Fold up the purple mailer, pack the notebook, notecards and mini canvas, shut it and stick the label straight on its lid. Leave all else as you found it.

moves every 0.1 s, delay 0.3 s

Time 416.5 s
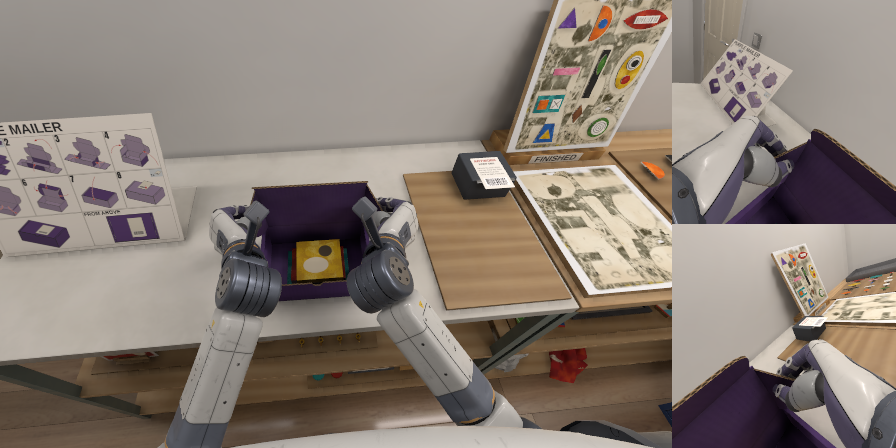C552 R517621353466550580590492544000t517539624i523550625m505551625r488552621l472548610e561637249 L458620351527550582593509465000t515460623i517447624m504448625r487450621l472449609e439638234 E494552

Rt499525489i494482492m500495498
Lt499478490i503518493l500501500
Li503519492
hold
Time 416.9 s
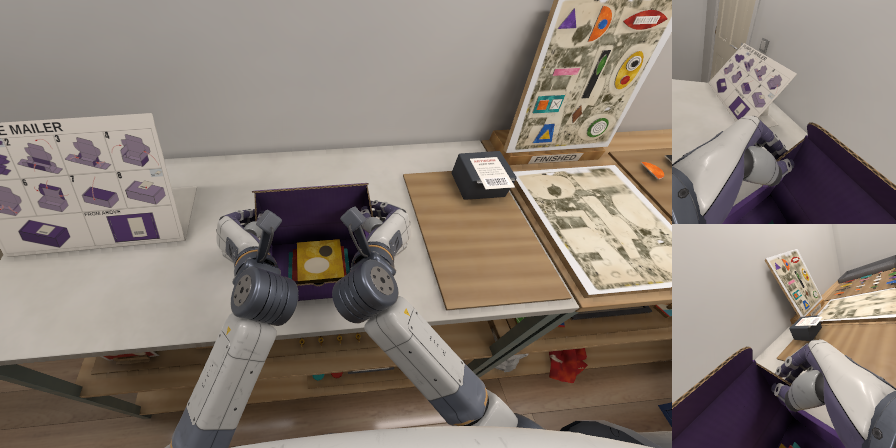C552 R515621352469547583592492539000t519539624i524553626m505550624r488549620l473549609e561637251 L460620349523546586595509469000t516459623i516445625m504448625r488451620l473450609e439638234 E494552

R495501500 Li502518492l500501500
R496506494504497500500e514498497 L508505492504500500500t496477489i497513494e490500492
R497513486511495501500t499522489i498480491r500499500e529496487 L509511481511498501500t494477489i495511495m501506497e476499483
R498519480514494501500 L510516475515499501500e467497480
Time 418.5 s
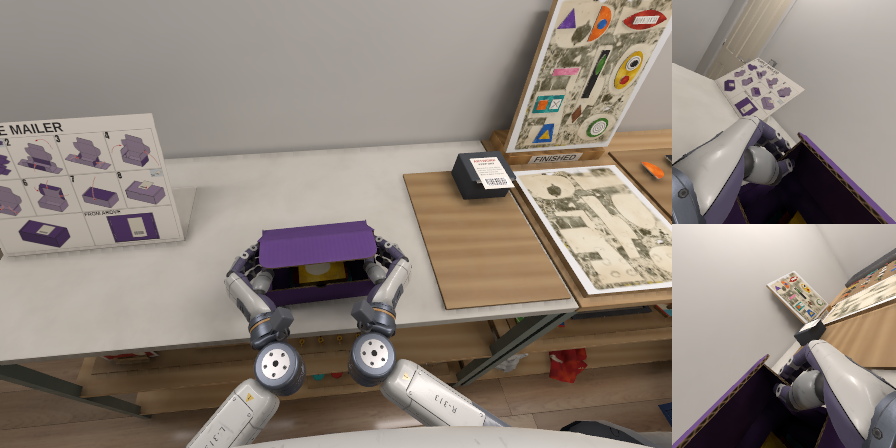C552 R516633340464516592590480538000t516540623i520553626m504551625r488548621l473549609e576634239 L461632335520516597595520477000t517459624i523445626m504448626r488452620l473452609e425636220 E494552

Rt501497500i503503500m500502500r500503500l500503500 L500504501
Rt500495500i501504500m500504500r500505500l499505500
Rt499487500i500513499m500516501r500519502l500518500 L500502501t493477489i496513494m501507496
R499502501t499476501i501529499m500529500r500529501l499526501
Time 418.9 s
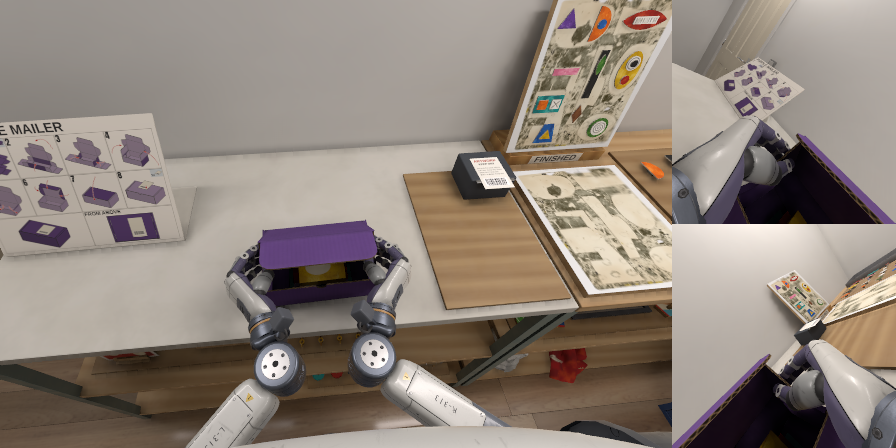C552 R516633340464516592590480539000t516539624i519555626m504552625r488548621l473549609e576634239 L461632335520516597595520477000t516459624i521445626m504448626r488452620l473452609e425636220 E494552

R502500493t500468500i501534498m501532499r500532501l500531501 Li495515493m501506497
R504499482t500471500i501529499m500528499r500531499l499528498
R505497475i501515500m500518500l500518496 L500503501i498517493
R506497474r500512499l501512496
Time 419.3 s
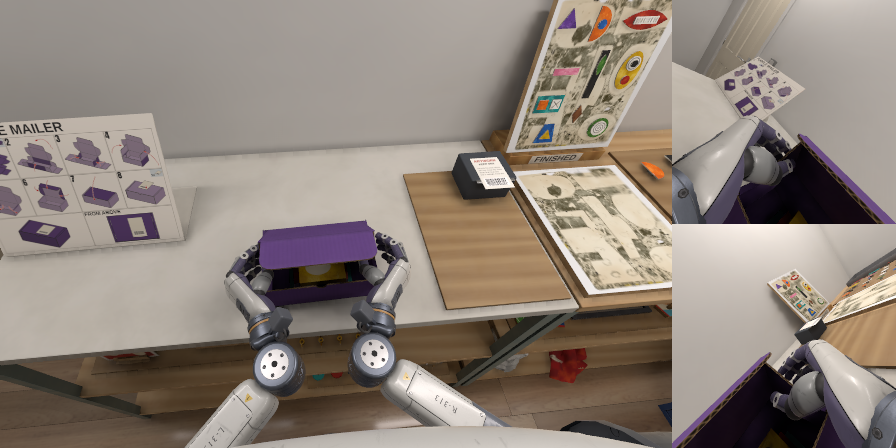C552 R515633340463517592590480540038t515521625i520575626m504573626r488571622l472571610e576634239 L461633335520517596595519477000t517460624i522445625m504449625r488452620l473452609e425636219 E494552

R522495487491498495500m500503500
R543491504479494490500i500499500
R546482515472490486500
R529474516471487483500e540480535
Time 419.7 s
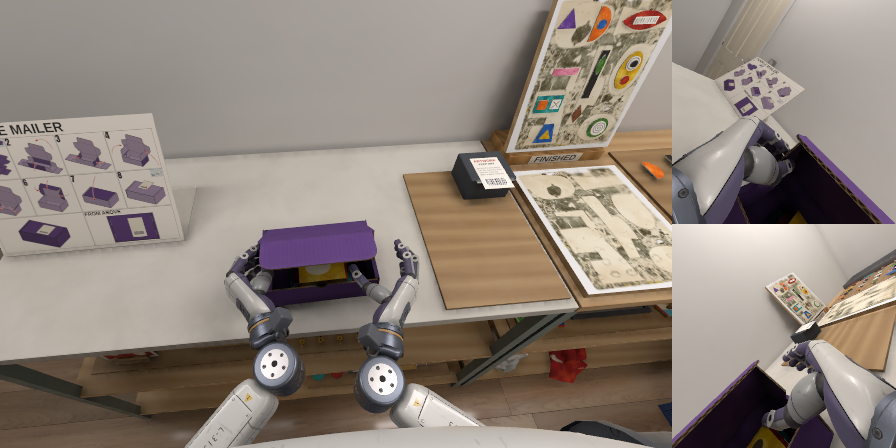C552 R518632330463519591589480540084t515498624i521597625m504596625r488596621l472593608e580632233 L461633335521516596595519476000t516460624i521446626m504448625r488452620l473452609e425636220 E494552

R509468516471484481500e522487558
R494466516471483480500e502493575
R486466515471482480500e482494587
R478466514471479479500e467489595
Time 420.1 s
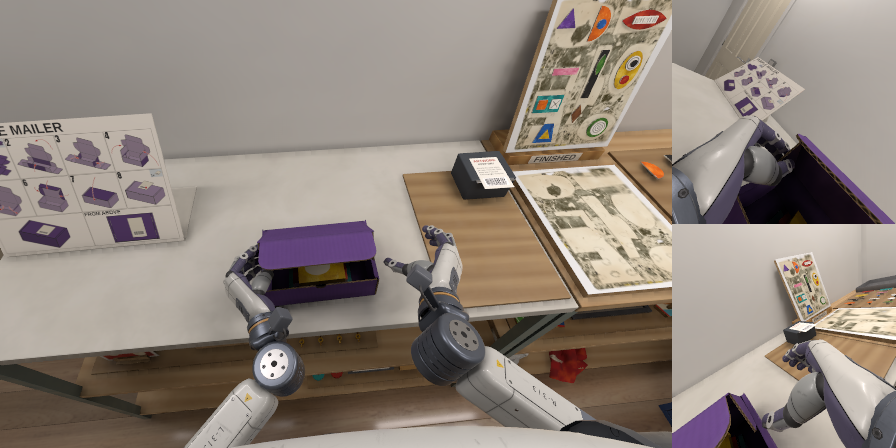C552 R533625334459558570578482560084t515497624i521596625m504596625r488597621l472596607e597624237 L461632335520516597595520477000t516460624i521446626m504448625r488452620l473452609e424636220 E494552

R470471510472477480500e460480592
R463479504478476483500e476461583
R460489499483477486500e493447570
R459496495486478487500e492445558 Lt493477489i499517492
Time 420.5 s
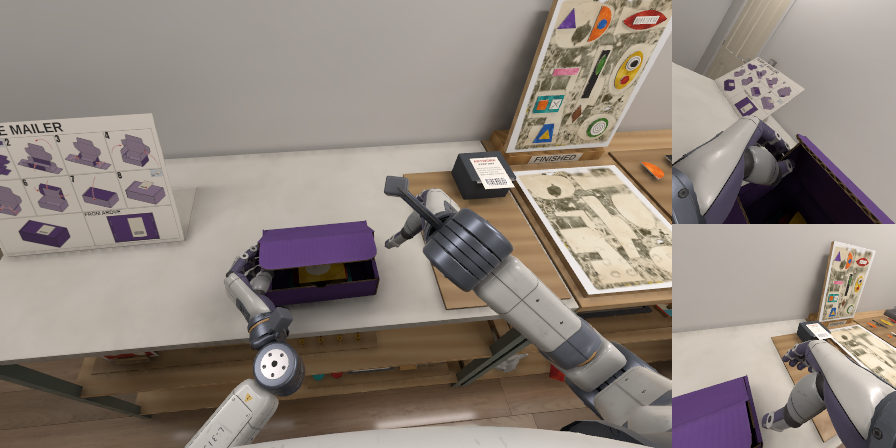C552 R527612338467590529554493584084t515497624i521596625m504596625r488597621l472596607e593621271 L461633335520516597595519477000t516460624i521446626m504449625r488452620l473452609e424636220 E494552

R448502491486475487500e476450552
R436506488486471488500e463453547
R440510490487473489500e463456538 Li497516493
R453514492490479492500e470463526
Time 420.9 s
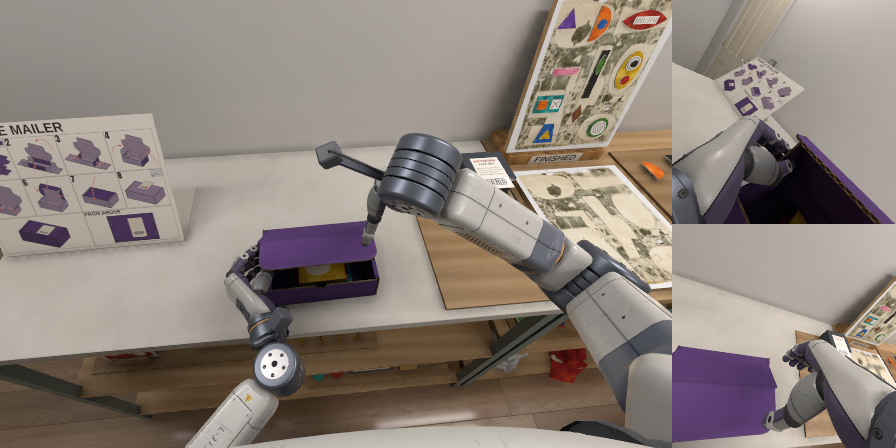C552 R513608337481598500528505596084t515497624i521596625m504596625r488597621l472596607e586602301 L461633335520516597595519477000t516460624i521446626m504449625r488452620l473452609e424636220 E494552

R473520496494488496500e485477514
R488524499500495499500e497495503
R498524499511499502500
R500520496519500503500
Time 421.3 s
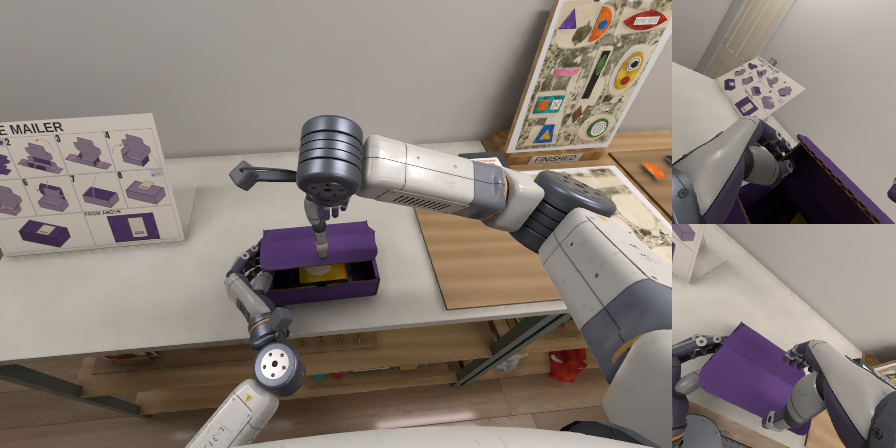C552 R489612332503597478492522597084t515497624i521596625m504596625r488597621l472596607e572584318 L461633335520517596595519477000t516461624i524446625m504449625r488452620l473452609e425636220 E494552

R500513495517500503500
R500507497510499502500
hold
hold
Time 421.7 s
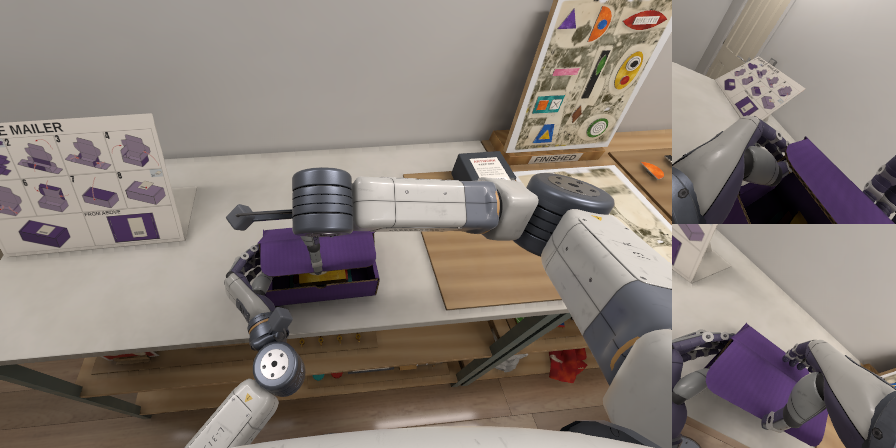C552 R488621331502600494489506599084t515497624i521596625m504596625r488597621l472596607e572584317 L461633335520517596595519477000t516461624i524446625m504449625r488452620l473452609e425636220 E494552

hold
R500502498501501500500 Lt495483493i497512495m500504498
R501502496 Lt498495499i499503499m500501500
R501503495501500501500 Lt500501500i500499500m500499500r500499500l500499500
R501503495 Lt500503500i501497500m500497500r500496500l500496500
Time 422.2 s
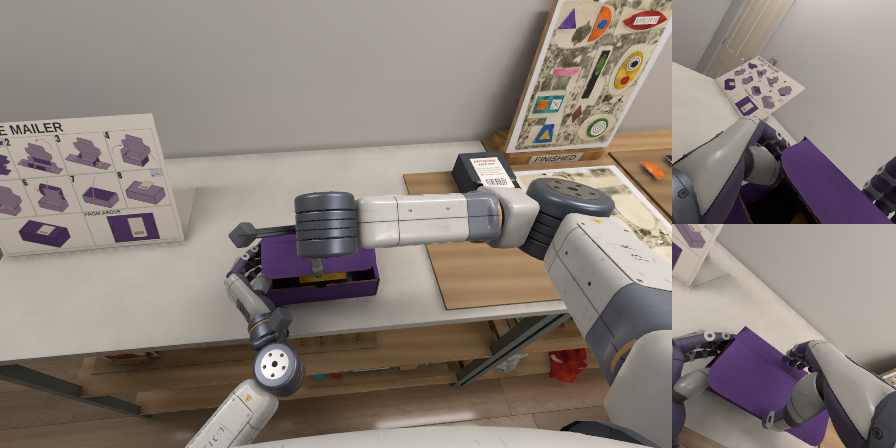C552 R488622331501600500489500599084t515497624i521596625m504596625r488597621l472596607e573586317 L461633335521517596595519476000t516461624i524446625m504449625r488452620l473452609e425636220 E494552

R500502497501500500500t500501501 Lt500505500i501495500m500493500r500493500l499494500
Lt499519499i501482499m500480499r500483501l499479501
Lt499518500i498477499m500484500r500479502l499475500
L500500498t499513500i498485500m500486500
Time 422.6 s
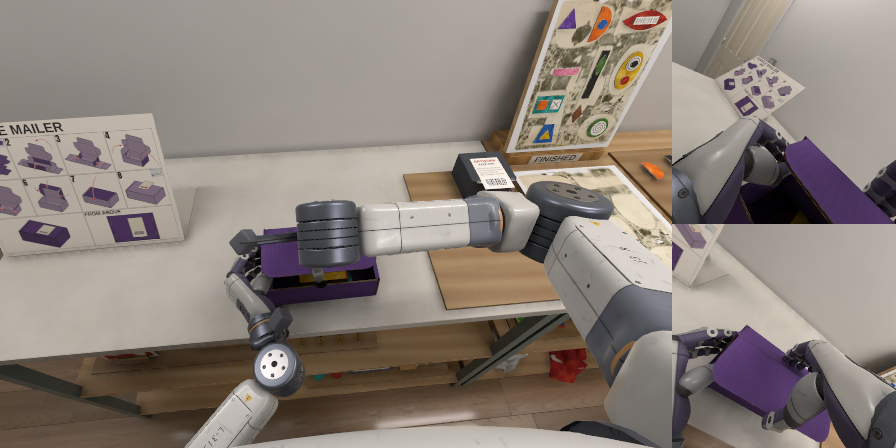C552 R488622329500600501489499599085t515496624i521596625m504596625r488597621l472596607e573587316 L461633335521517596595519476001t517462625i523445626m504448625r488452620l473452609e424635220 E494552

Rt501504501i500496501r500494500l500496501 L500499489i497496500m500493500r500489501l501490499
Rt501508501i500494501m500497500 L500499479m500496500
L501499473r500497500
Rt500507501 L496499474498500501500l500499500
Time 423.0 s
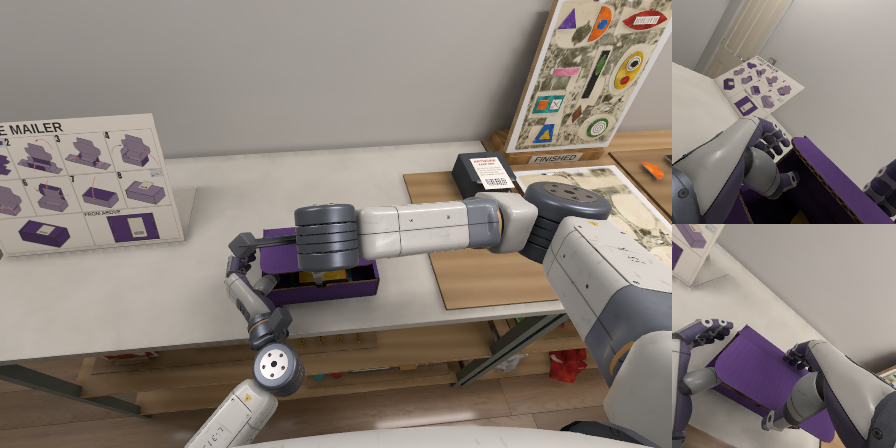C552 R488623329501600502489498599087t515496625i521597625m504597625r488597621l472596607e572587316 L461633335521517596595519476039t515480624i523423625m504430625r488431621l472427610e424635219 E494552

L472498482486502504500e474488479
Rr500498500 L449498493474505507500e453483486
L452496507470513513500e439480508
Rt499504501 L467495519471522518500e432476533
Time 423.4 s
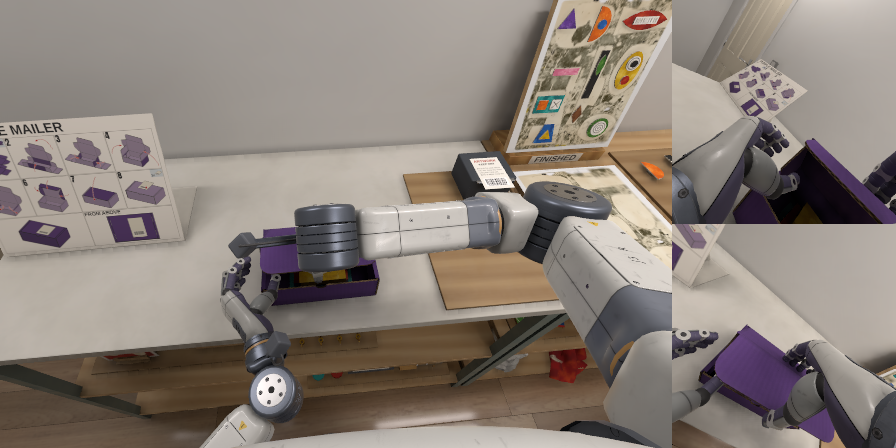C552 R488623329501600502489498599083t515498625i521596625m504597625r488592621l473589609e572587316 L461633327521518596595519476041t515481625i521425625m504426625r488426622l473424609e422633211 E494552

Rt500503501i500496501 L481495529473528521500e430470554
L489497534473531522500e436463566
Rt501506501i500495501 L493499535475534523500
L496501535477536523500
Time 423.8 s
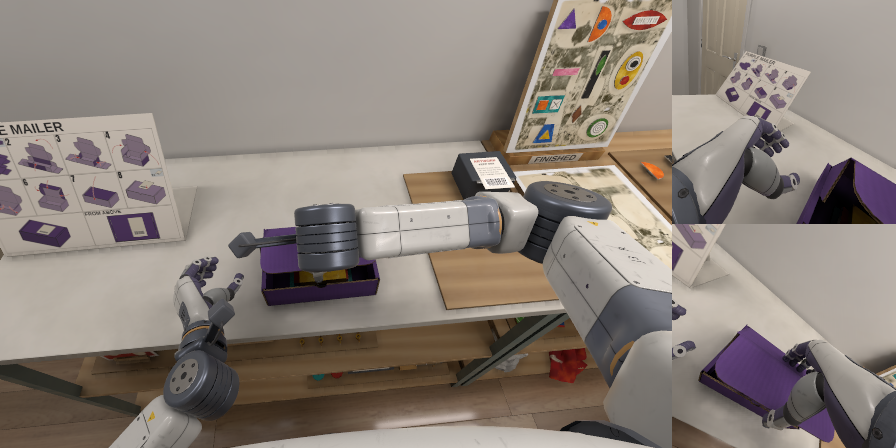C552 R488622329501600502489498599083t514498625i521596625m504596625r488592621l473589609e573587316 L444633327529557577585523452041t515481625i521425625m504426625r488425622l473423609e399625214 E494552

Ri500496500 L502503534482538522500
L509505533487541521500
L515509533492545519500
L519511532496546516500
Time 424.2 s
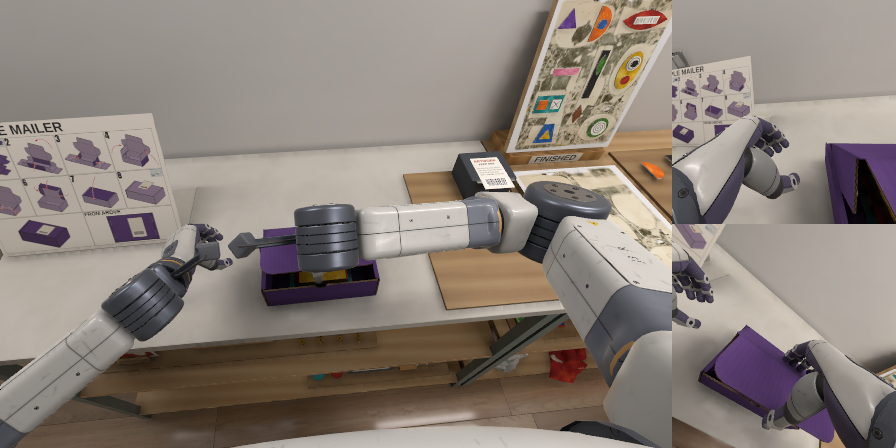C552 R488622329501600502489498599084t515497625i521596626m504596625r488592621l473589609e572587316 L440633339531588536543521412041t515481625i521425625m504426625r488425622l473423609e376609242 E494552

L522512531497547515500
L525513531498548515500
L530516528499549512500
Rt500504501 L534520524499548509500
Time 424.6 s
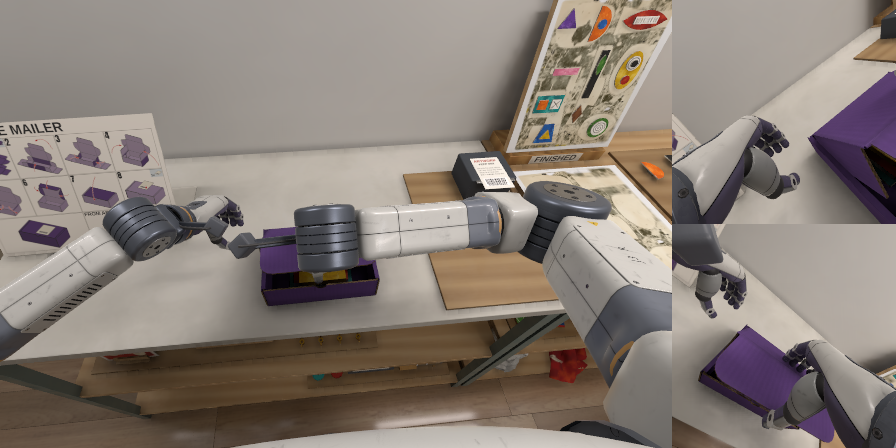C552 R488622329501600502489498599083t515497625i521596625m504596625r488592621l473589609e572587316 L444636351518598508479512403041t515481625i521425625m504426625r488425622l473423609e374597262 E494552

L540524519500548506500
Ri500497501 L544526514500548503500
Rt501506501i500496501 L538522506501537500500
Rt501507501 L526515498501523499500
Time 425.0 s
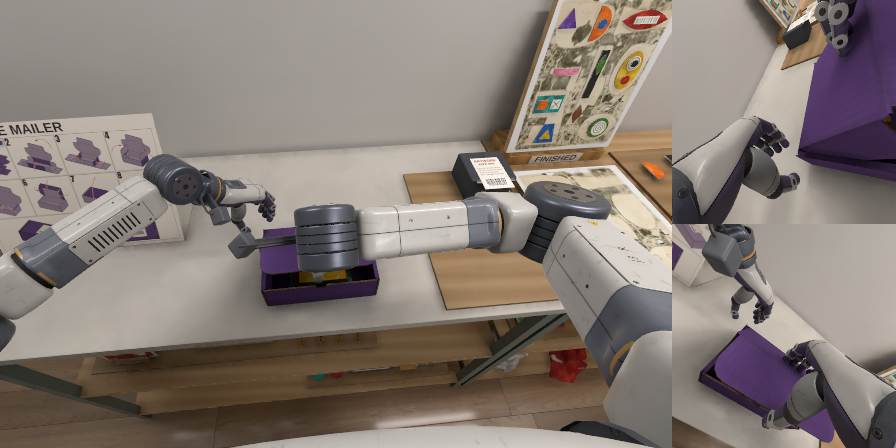C552 R488622329501600502489498599084t515497625i521596625m504596625r488592621l473589609e572587316 L455643363502600499421501438041t515481625i521425625m504426625r488425622l473423609e386592284 E494552

L512509495501511500500
Rt499506501 L504504496500504500500
L501502498
Rr500498501
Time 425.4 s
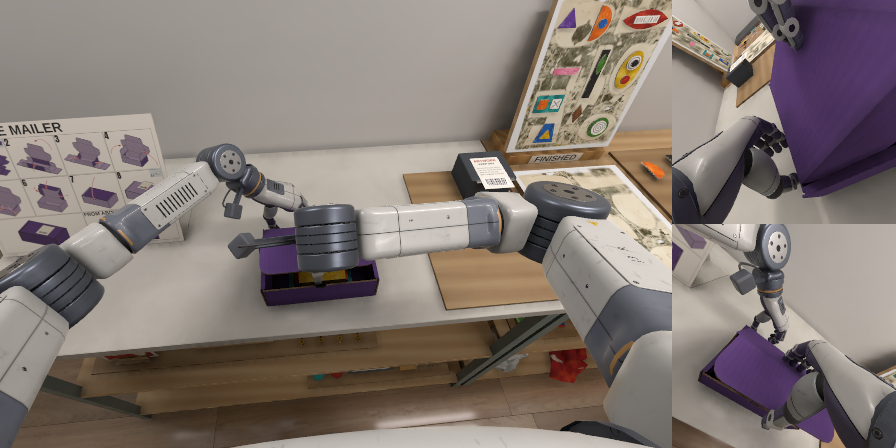C552 R488622328500600502489498599084t515497625i521596625m504596625r488592621l473589609e572587316 L469651366499600500401499484041t515481625i521425625m504426625r488425622l473423609e404595296 E494552

Rt501506501 L500501499
hold
Rr500499500
R500500498502500500500 Li501500501
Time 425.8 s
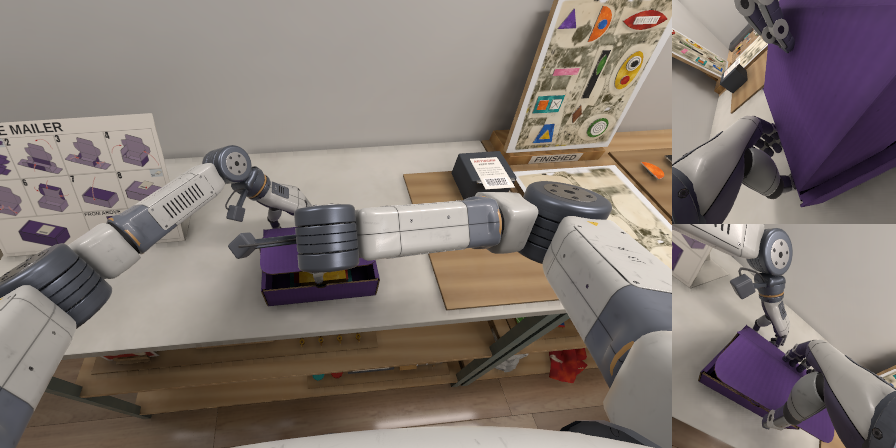C552 R488622329501600502489498599084t514497625i521596625m504596625r488592621l473589609e572587316 L472652365500600500400500490040t515481625i520426625m504426625r488425622l473423609e406595297 E494552

R499499496504500501500
R498496498497500500500
R498493501486500498500t500504500i500496500m500498500 Li501500500
R498494504485500498500
R499498504491500499500t500503500
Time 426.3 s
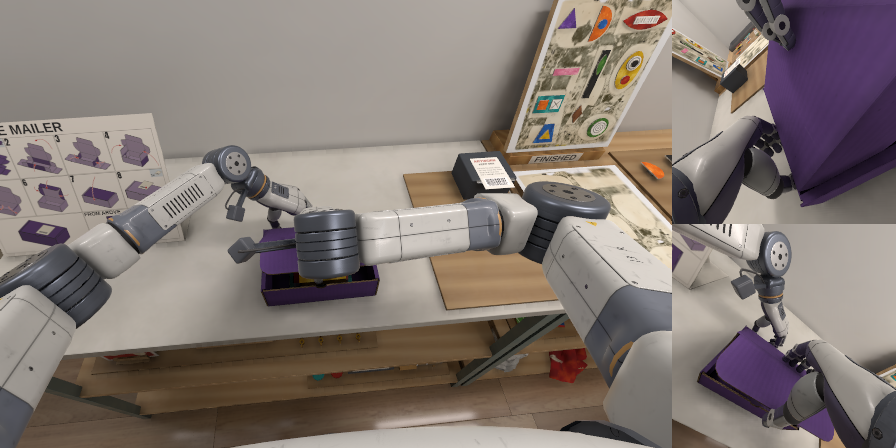C552 R488622328500600505489495599081t515499625i521595626m504596625r488592622l473589609e572587316 L472652364500600500400500490041t515481625i521426626m504426625r488425622l473423609e406595296 E494552

R500502503495500500500t500502500l499502500e501496501
R500503504497500500500t500502500i500498500e501497501 Li500500499
R500504504497500499500t500501500
Ri500500501m500500501
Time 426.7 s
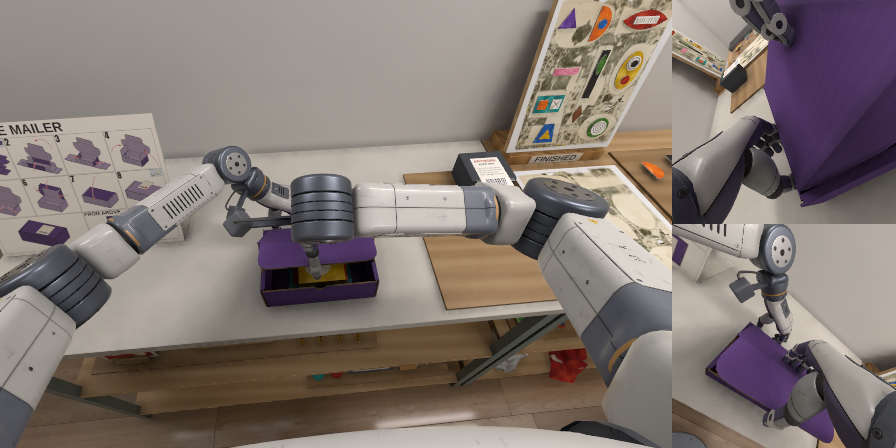C552 R487620328502599490489511599080t514499625i521594625m504595625r488591622l473590609e571586317 L472652364499600500400499490041t515481625i521425626m504426625r488425622l473423609e406595296 E494552

R500503502499500500500t501503501
Rt501503501
Ri500499500
hold
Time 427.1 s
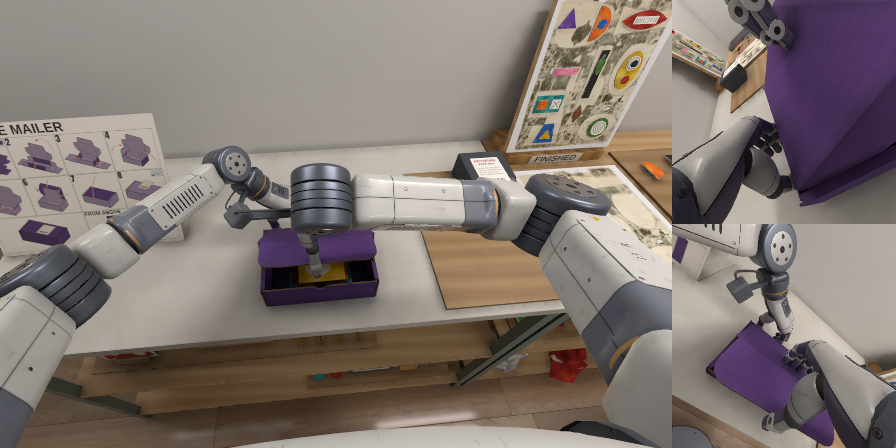C552 R487620329502599486489514598084t514495624i521594625m504595625r488591622l472591608e571585318 L471652364499600500400499490040t515481625i521426625m504426625r488425622l473423609e406595297 E494552

R500501498503500500500t501505501
R500499493509501501500 Li500500501
R500498492509501501500
R500497494
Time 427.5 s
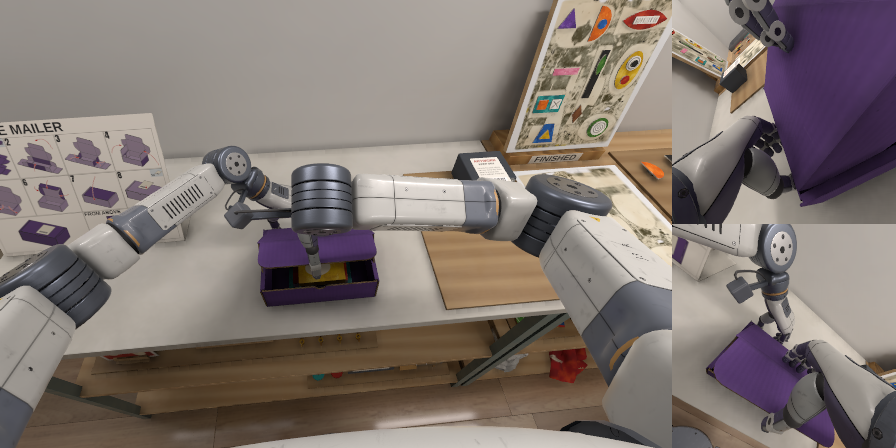C552 R487620329502599487489514598086t515494624i521595626m504595626r488591622l472591608e571585317 L471652364499600500400499490040t515481625i521426625m504426625r488425622l473423609e406595297 E494552

R500497499496500499500t500499500i500502500m500501500r500506500l500506498
R500496503489500498500
R500496504489500499500
hold
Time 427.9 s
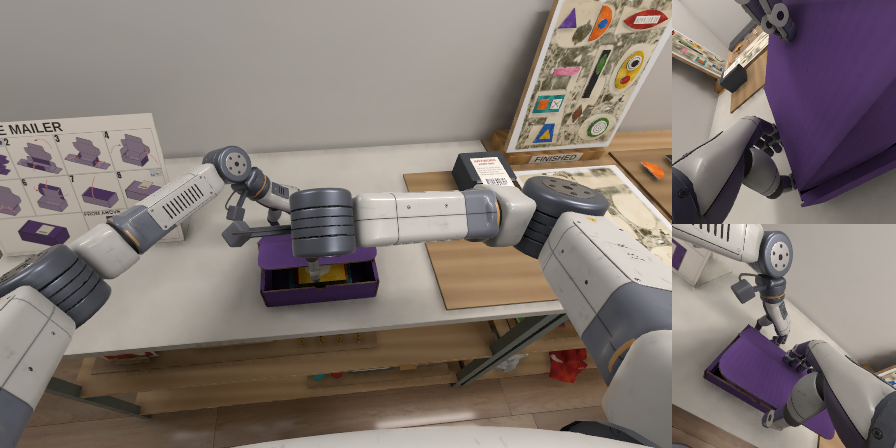C552 R487620327501600496490504599081t515498625i521595626m504595626r488591622l472591608e571585317 L472652364499600500400499490041t515481625i521426626m504426625r488425622l473423609e406595296 E494552

hold
hold
R501498499m500500499e502496501
R502497499500501501500i500499500m500500499e503492502
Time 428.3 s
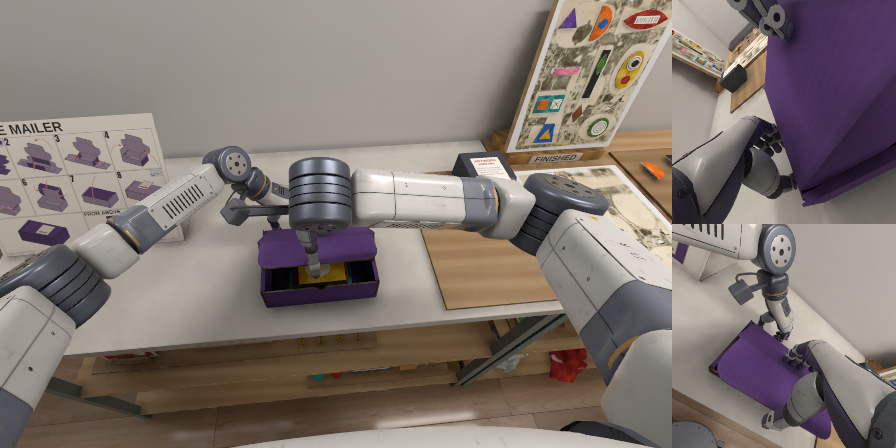C552 R487618327502599484490516598084t515497625i521597625m504596626r488596622l472597606e570585317 L472652364499600500400499490040t515481625i521426626m504426625r488425622l473423609e406595296 E494552

R502497500
hold
hold
hold
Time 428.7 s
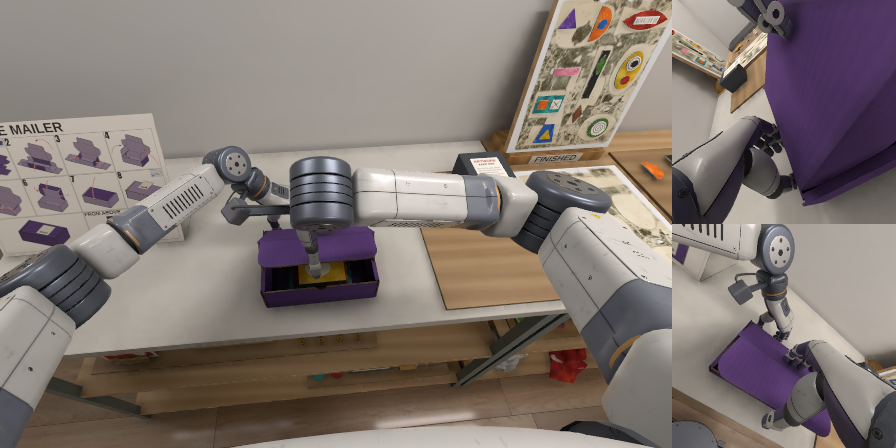C552 R488618327502599484490516598085t515497625i521597625m504596625r488597622l472597606e571583318 L471652364499600500400499490040t515481625i521426626m504426625r488425622l473423609e406595296 E494552

R500500502495500499500
R500501504490500499500e500492503
R500502506490500499500m500500501e501488504
R500504506494500499500e501491503
